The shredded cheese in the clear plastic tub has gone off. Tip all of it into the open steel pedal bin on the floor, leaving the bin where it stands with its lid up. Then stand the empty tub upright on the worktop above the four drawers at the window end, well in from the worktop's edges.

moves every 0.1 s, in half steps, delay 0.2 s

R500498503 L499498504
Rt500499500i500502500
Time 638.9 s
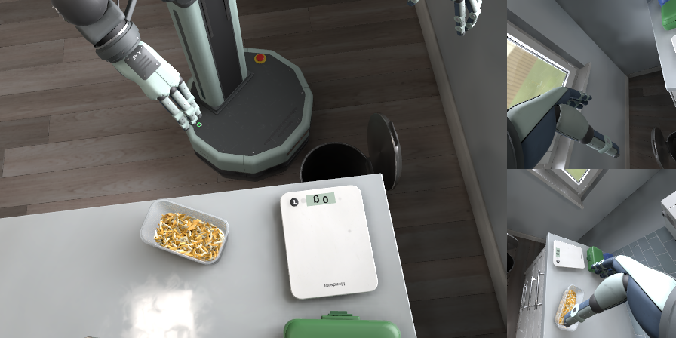C567 R452663347501600500576500436081t513490603i518589604m503590605r489590602e450610422 L563671388500600501424500564081t513510603i518411604m503411605r489410602e526626472

Rt500493497i500508496m500505498r500502499
Rt499486493i500515491m500512493r500508496
Rt500483489i500518487m500516489r500515490
Rt500486489i500515489m500515489r500516489
Ri500510490m500510492r500510492
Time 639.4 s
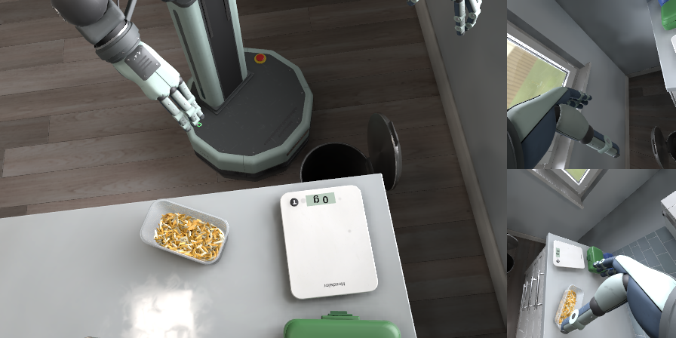C567 R452663347501600500576500436081t512477597i518602598m503601599r489598598e450610422 L563671388500600501424500564081t513510603i518411604m503411605r489410602e526626472

R499498504t500497496i500504496r500507494
hold
Rt500499499
R499508499500504500500 L502498507
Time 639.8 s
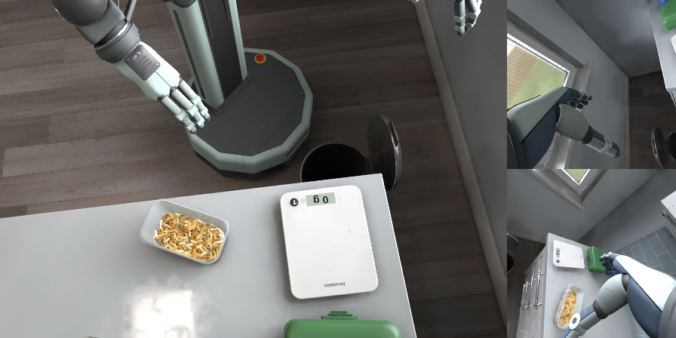C567 R452663347501600500576500436081t513469590i518610590m503610591r489609589e450610422 L563671388500600501424500564081t513510603i518411604m503411605r489410602e526626472

R498522490499512501500 L503496508
R498542479499524504500 L504494513
R497560466500534506500 L506490520
R495576453502544507500 L507488524
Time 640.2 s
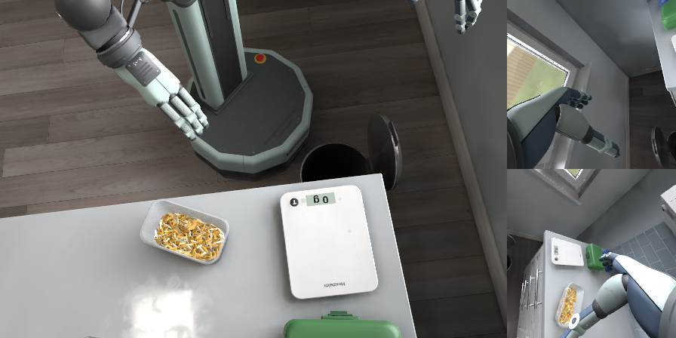C567 R451666346500600500572500431081t512469589i518610590m503611591r489611588e451610421 L563671388500600501424500564081t513510603i518411604m503411605r489410602e526626472

R491588446500552508500 L507486527
R487592442499554507500 L509486528
R485592441499556507500 L509484528
R482586444499558504500 L509484528
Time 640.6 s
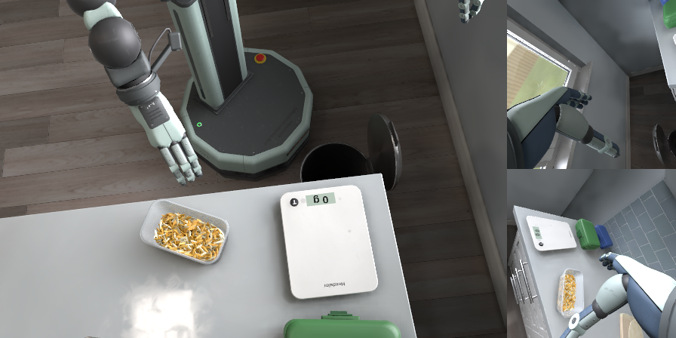C567 R449686333495600502540504409081t512469589i518610590m503611591r489611588e467617412 L565668393500600501423500564081t513510603i518411604m503411605r489410602e528623477

R479582444499558504500e552560441 L507484530
R475574445496558501500 L507484530
R471566447496558499500 L507484527
R461548457493552493500 L507486527
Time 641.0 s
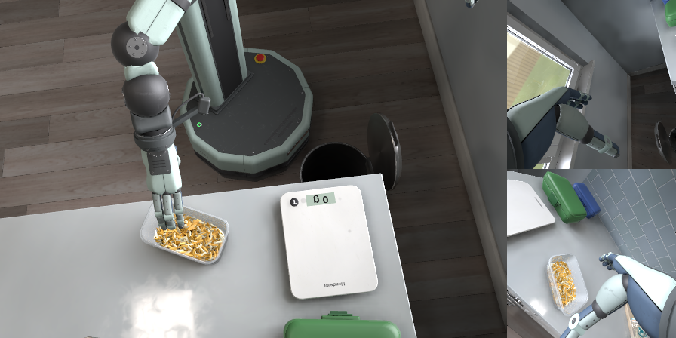C567 R445702322493600505504505400081t512469589i518610590m503611591r489611588e475626403 L567665398500600501424500564081t513510603i518411604m503411605r489410602e528620481

R453528471490544490500 L506486525
R457520486490530487500 L503488523
R472522500493514490500 L503490517
R486520506496504496500 L503496511
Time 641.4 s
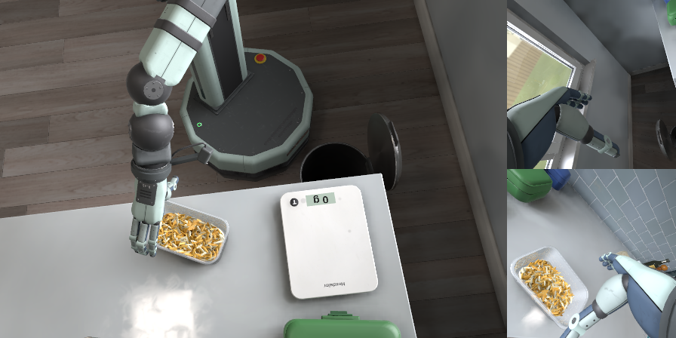C567 R437711313499600502469501405081t512469589i518610590m503611591r489611588e476634393 L569663403500600501424500564081t513510603i518411604m503411605r489410602e529618486

hold
hold
hold
R500498503499500499500 L499498504
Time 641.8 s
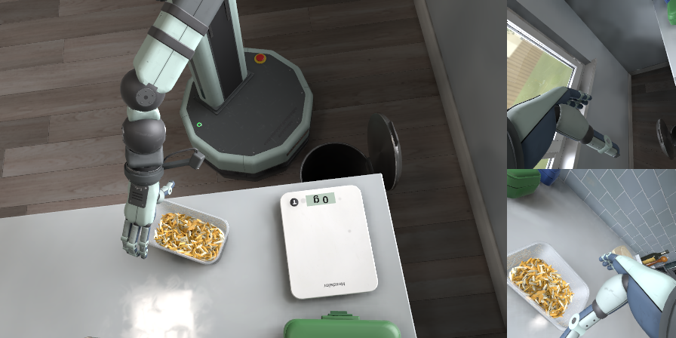C567 R434715313503600499466500406081t512469589i518610590m503611591r489611588e474635391 L569662404500600501423500564081t513510603i518411604m503411605r489410602e530618487

hold
hold
L499496507
hold
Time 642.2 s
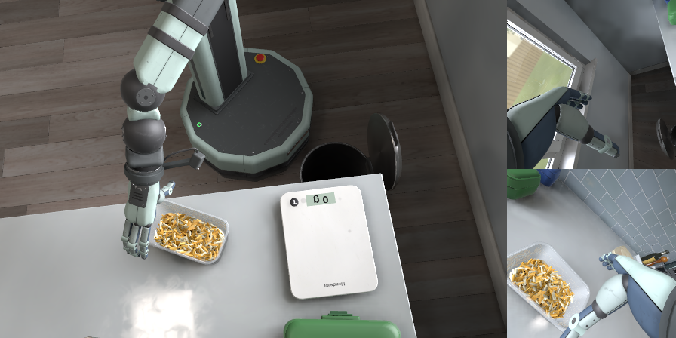C567 R434715313503600499466500406081t512469589i518610590m503611591r489611588e474635391 L569662404500600501423500564081t513510603i518411604m503411605r489410602e530618487

hold
hold
R518510501 L499500504
R538522501500502500500
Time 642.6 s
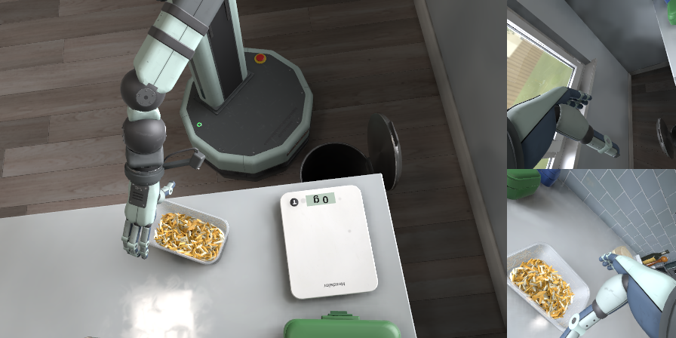C567 R435715313503600499466500406081t512469589i518610590m503611591r489611588e474635391 L569662404500600501423500564081t513510603i518411604m503411605r489410602e529617488

R544536501
R538546501
R524548501
R510544501t500501502i500498502m500498502r500499502
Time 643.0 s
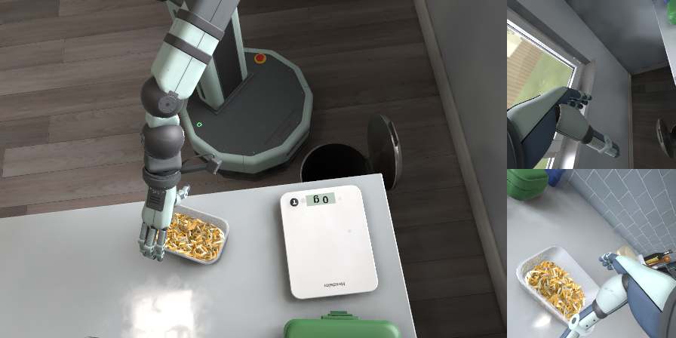C567 R442721313503600499465500406081t512469589i518610590m503611591r489611588e478637391 L569662405500600501423500564081t513510603i518411604m503411605r489410602e529617488

R500534503t500505504i500494504m500495504r500495504
R500524503i500494504m500495504r500495504e510522490
R500510503i500495504m500495504r500494504
Rt500502502i500497503m500495504r500495504
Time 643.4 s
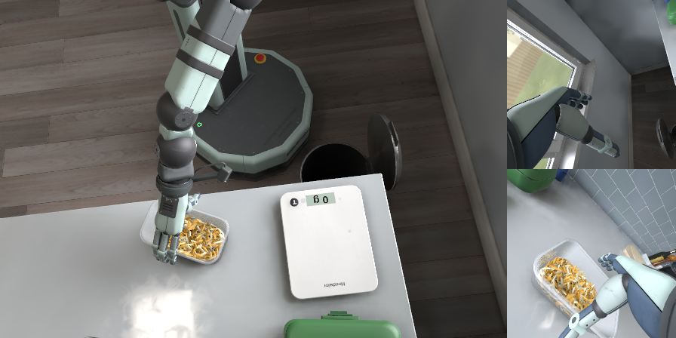C567 R444729313503600499465500406081t512471592i518606593m503607594r489608590e481643388 L569662404500600501423500564081t513510603i518411604m503411605r489410602e529617488

Ri500496503m500495504r500495504
Rt500502502i500495504m500495504r500496503
Rt500503502i500495504m500495504r500495503
Rt500504503i500500499m500494504r500495503
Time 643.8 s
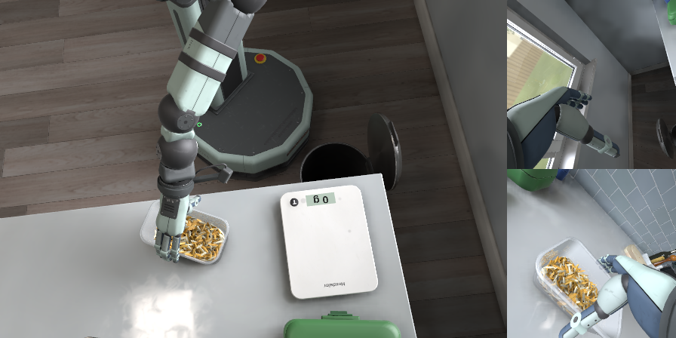C567 R444730313503600499465500406081t513475595i518601597m503600599r489601596e481644388 L569662405500600501423500564081t513510603i518411604m503411605r489410602e529617488

Rt500504503i500500499m500494503r500495503
Rt500504502m500493503r500496503
Rt500505502m500494502r500498501
Rt500504502i500501500m500495502r500501499
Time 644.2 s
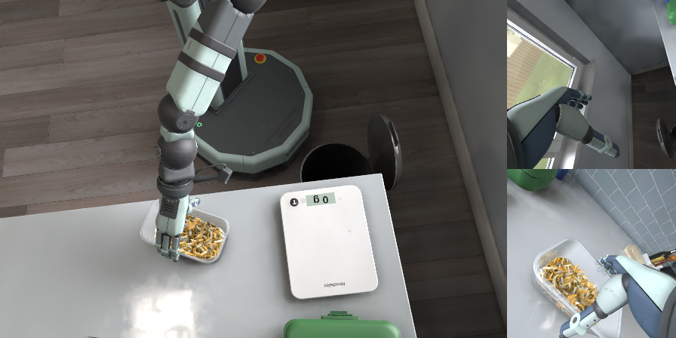C567 R444730312503600499465500406081t513479598i518600597m503594603r490596599e481644388 L569662405500600501423500564081t513510603i518411604m503411605r489410602e529617488

Rt500503502m500499500
Rt500503502m500501500
Rt500504502i500496502m500498501
Rt501515504i500490504m500493501r500498501
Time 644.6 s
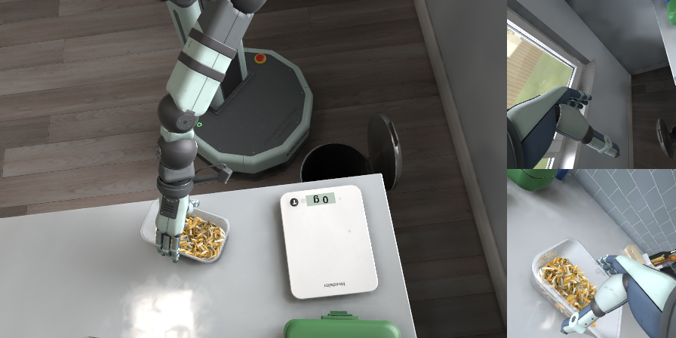C567 R444730313503600499465500406081t512483600i518601597m503591605r489597598e481644388 L569662405500600501423500564081t513510603i518411604m503411605r489410602e529617488

R500498503t501527505i500485505m500489501r500497501
Rt501528504i499486504m500488501r500496501
Rt501527504i499486505m500486502r500497501
hold
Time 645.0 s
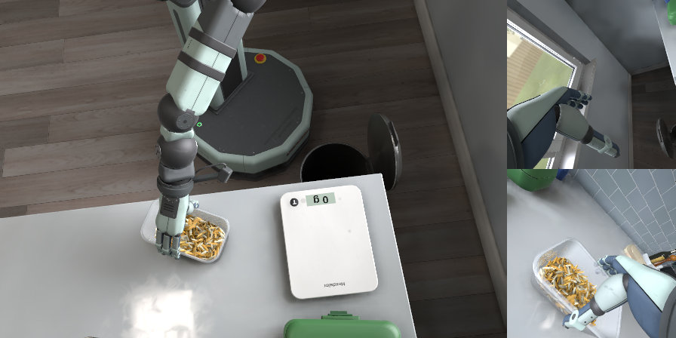C567 R444730313503600499465500406081t513489602i518595599m503590605r489595599e481644388 L569662405500600501423500564081t513510603i518411604m503411605r489410602e529617488

Rt500526503
hold
R500496503
R503476506
R506452511503496500500t498525503i500486504
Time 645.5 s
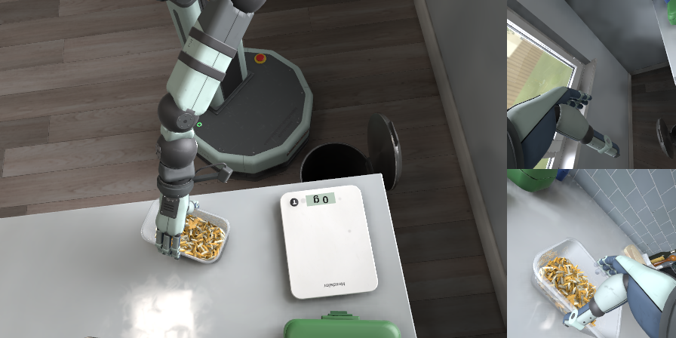C567 R444730313503600498465500406081t513489602i517595600m503589605r489594599e481644388 L569662405500600501423500564081t513510603i518411604m503411605r489410602e529617488

R520430528506488497500
R536420546510480493500
R547428557513472490500
R552448564515468490500t496524502m501484501r501497501
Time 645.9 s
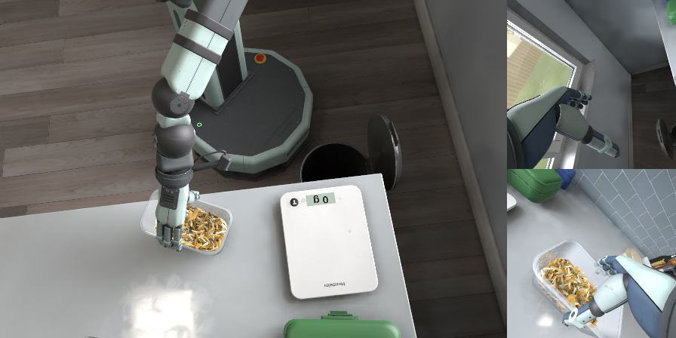C567 R447720316505600502470503405081t514489602i517595600m503590605r489594599e481638392 L569662404500600501423500564081t513510603i518411604m503411605r489410602e529617488

R553468566515466490500e493470538
R553482563514466489500
R553492563514466489500
R552498564513466490500t495523502i501485505
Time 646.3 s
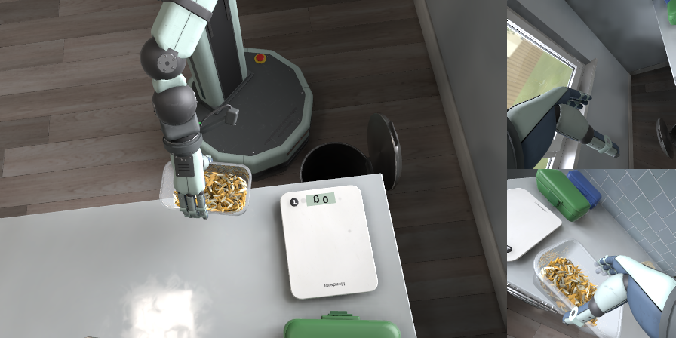C567 R460710331511598516497516401081t514490603i517596599m503591604r490595599e478627404 L569662405500600501423500564081t513510603i518411604m503411605r489410602e529618488

R552504567511466489500
R550508566511466489500
R550514566513466487500
R549520564511466489500t495522502m501482502r500495502
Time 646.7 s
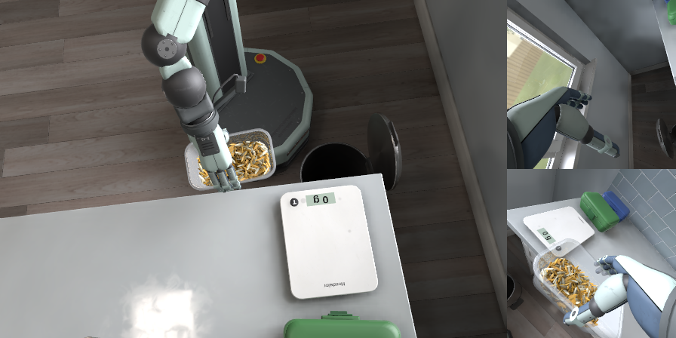C567 R472711345514595527524523406081t513490603i518596599m503591604r490595599e476624409 L569662405500600501423500564081t513510603i518411604m503411605r489410602e529617488

R549524562510466487500e506506494
R549526562510466487500
R547532563510466487500
R546534564508466486500
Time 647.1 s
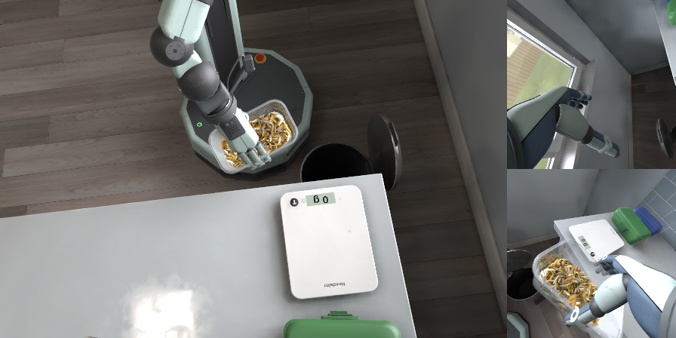C567 R481716357514592536546526415081t511490602i518596599m503591605r490595599e476624409 L569662404500600501423500564081t513510603i518411604m503411605r489410602e529617488

R546540564508466486500t498522503i499485505 L499498504
R543542562507466487500
R543546562507466487500
R545546560507466484500t499522503i499487504
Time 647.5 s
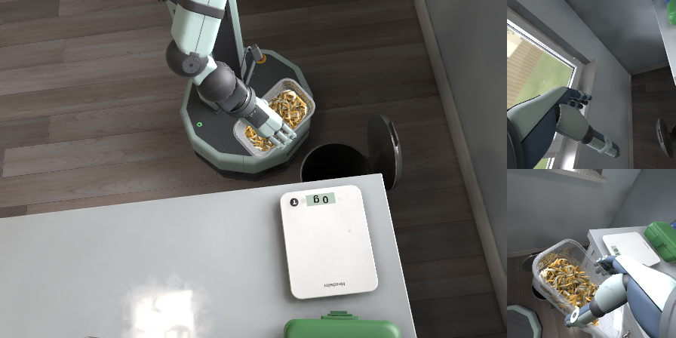C567 R492724370512588545568525431081t511489602i518596600m503591605r490595599e478626405 L569662405500600501423500564081t513510603i518411604m503411605r489410602e529617488

R543550562507466484500e525546463
R542554560504466484500
R542558560504466484500
R539560560504466484500
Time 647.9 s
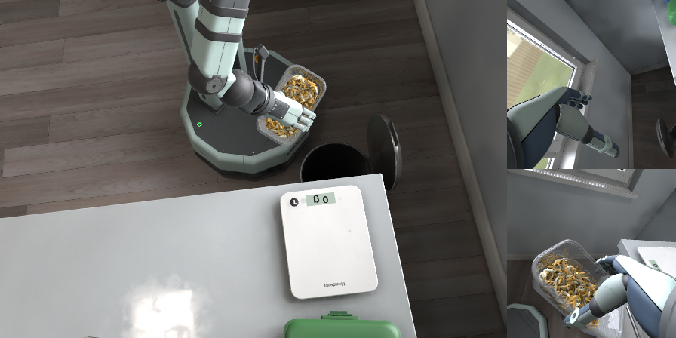C567 R501735383509585552586520452081t511488602i518595600m503590605r490594599e482634399 L569662404500600501423500564081t513510603i518411604m503411605r489410602e529617488

R536564558504466484500t500522503r499495502e517562463
R538566559504466482500e509568459
R536568558504466482500
R536572558501466482500
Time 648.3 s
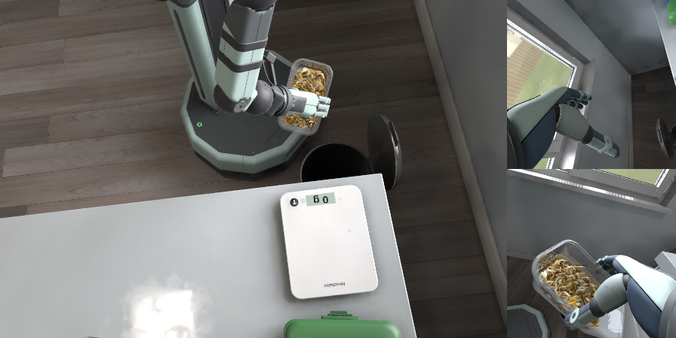C567 R511750396505583556597508479081t512488602i517595600m503590605r489594599e487650389 L569662405500600501423500564081t513510603i518411604m503411605r489410602e529618488

R536576558501468482500
R535578556501468482500
R532580556500468480500
R530582555500470480500
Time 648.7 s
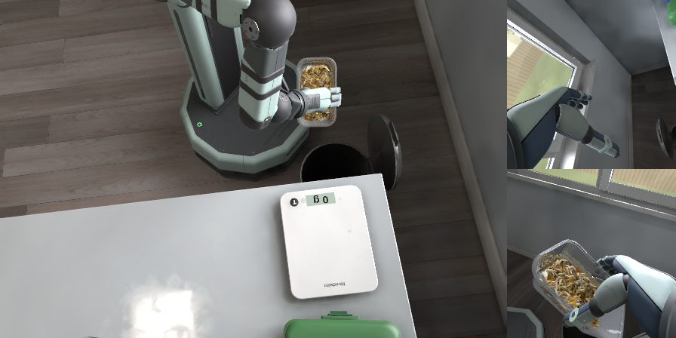C567 R517765406502582558600497501081t513489602i517595600m503590605r489594599e491664386 L569662405500600501423500564081t513510603i518411604m503411605r489410602e529618488

R529584553500470480500
R528584552500470480500t497521502i500487504r501495502
R522570541500476483500
R514550528498484487500
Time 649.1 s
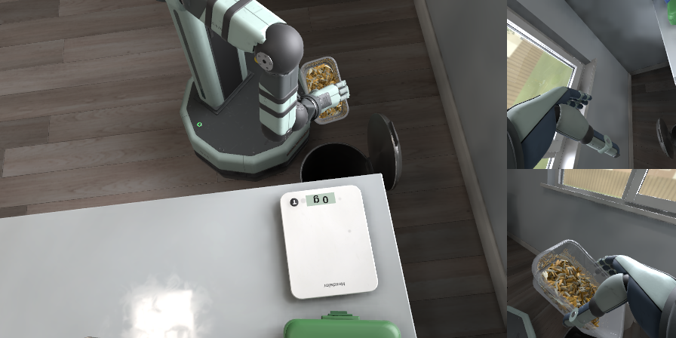C567 R524784417500582558595483525081t513489602i517595600m503590605r489594599e495686387 L569662405500600501423500564081t513510603i518411604m503411605r489410602e529618488

R507526515498492493500t496520502m501482502r500493502
hold
hold
hold
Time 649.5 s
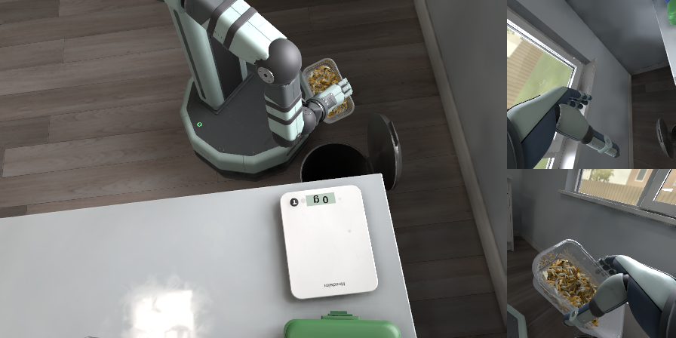C567 R527793422500582557591476535081t513489602i517596600m503590605r489594599e494701389 L569662405500600501423500564081t513510603i518411604m503411605r489410602e529617488

hold
hold
hold
hold
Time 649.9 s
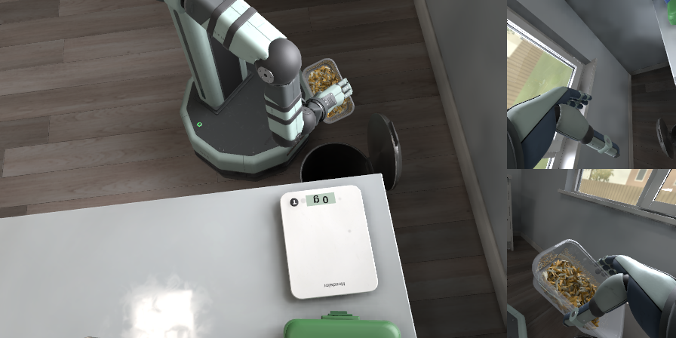C567 R527793422500582557591476535081t513489602i517596599m503590605r489594599e494701389 L569662405500600501423500564081t513510603i518411604m503411605r489410602e529618488

hold
R499502501t495520502m502481502 L499504504
R499512501e500518503 L499514504e506516497
R499524501e501530501 L499524501e504530496
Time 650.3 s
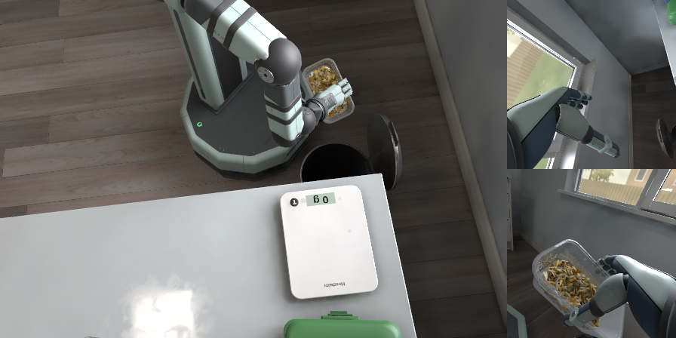C567 R527793422500582557591476535081t513489602i517596599m503590605r489594599e494701389 L569662405500600501423500564081t513510603i518411604m503411605r489410602e529618488

R500532503e500538500 L499534501e501540496
R500540503e499544499 L500542503e503542497
R499548501e496554499 L499550504e506544500
R499546501e496552499 L497548503e504544499
